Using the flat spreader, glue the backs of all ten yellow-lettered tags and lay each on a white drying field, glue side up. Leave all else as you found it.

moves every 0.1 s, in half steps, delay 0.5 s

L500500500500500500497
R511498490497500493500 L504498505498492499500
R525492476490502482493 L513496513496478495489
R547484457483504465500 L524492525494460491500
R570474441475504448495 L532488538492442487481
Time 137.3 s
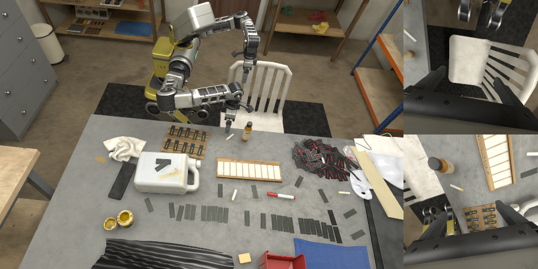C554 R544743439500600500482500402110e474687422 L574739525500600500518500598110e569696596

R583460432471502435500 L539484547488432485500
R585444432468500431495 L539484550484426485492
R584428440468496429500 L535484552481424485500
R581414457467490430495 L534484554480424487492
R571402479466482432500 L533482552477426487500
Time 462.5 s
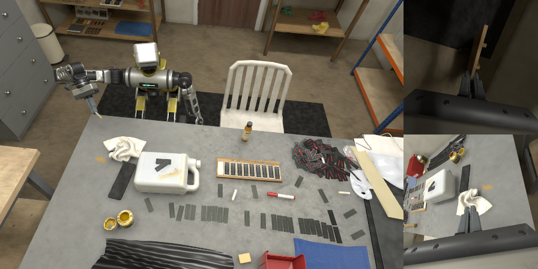C554 R379740449535569437408539492001e315746519 L510930431508566426507425434006e506839519

B497500500
B491500499
L500500500500500500500 B482500498
B473500496
B466500495
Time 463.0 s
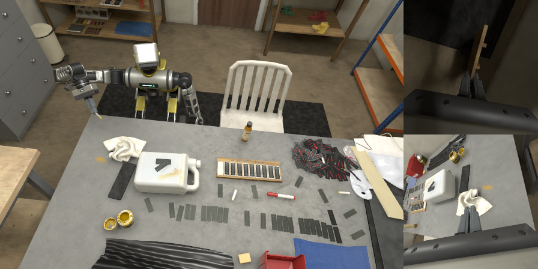C554 R379740448535570437408539492001e315746519 L510930431509566426507425434006e506839518

B460500495
B453500495
B447500494
B442501492
B439501492
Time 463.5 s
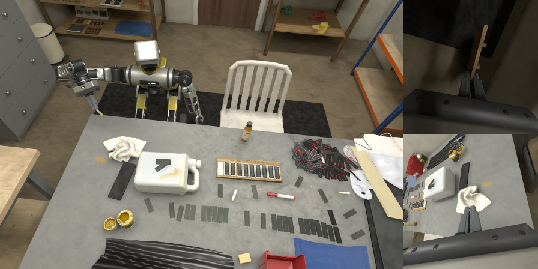C554 R379740455534570437408539493001e316746526 L510930437508566425506425434006e506839525

B435501492
B432500491
B430500491
B430501491
B430501491
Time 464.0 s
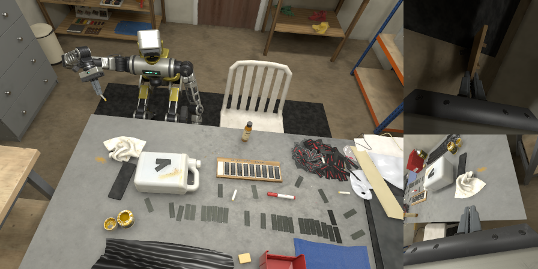C554 R378740483533570436408539495001e316746556 L508930462507566425505425434006e506839550

B431501491
B433500492
B437500492
B441500492
B445501493
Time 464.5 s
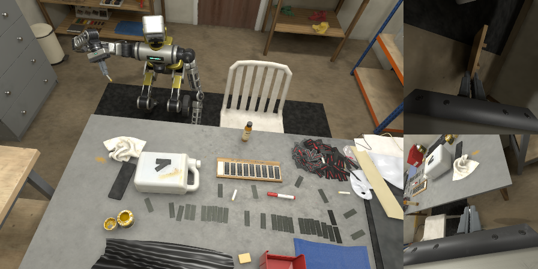C554 R378740523531570435408539498001e318746597 L507930497504566425503425434006e508839585

B450501494
B456500494
B463500495
B470500496
B478500497
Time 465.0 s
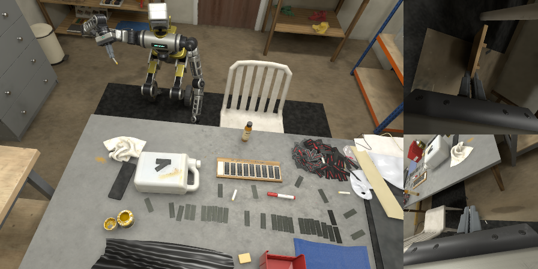C554 R378740560528570434408539501001e321746637 L507930530502566425500425434006e511839618

B485500498
hold
hold
hold
hold
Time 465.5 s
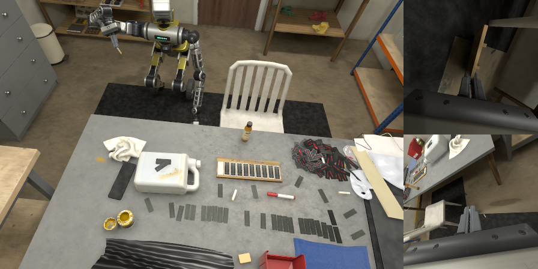C554 R380740583527570433408539503001e324746662 L507930550500566425499425434006e513839639

hold
L501492492498500500500
L499486484
L496480480496502500500
L489478483494504500500
